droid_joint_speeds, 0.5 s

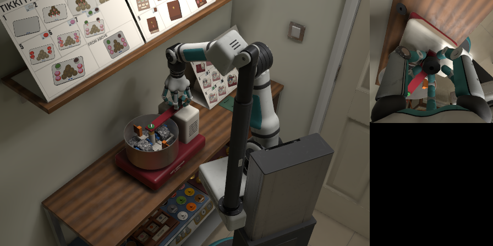R joints -21 9 108 0 63 -166, 500 172 1105, 0 -1 -100, -99 -13 0, 48, tips 0 -32 146, 30 -10 146, 19 26 146, -18 26 147, -30 -10 146. Torso joints 701. Base. Camera -832 675 2286, 68 -28 -68, -37 -93 0

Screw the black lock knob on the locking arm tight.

[0.00, 0.00, 0.00, 0.01, 0.00, 0.37, 0.79, 0.000, 0.015, 0.000, -0.013, 0.003, 0.000, -0.005, -0.008, 0.000, 0.008, -0.012, 0.002, 0.014, 0.006, 0.000, 0.000, 0.000, 0.000, 0.000]
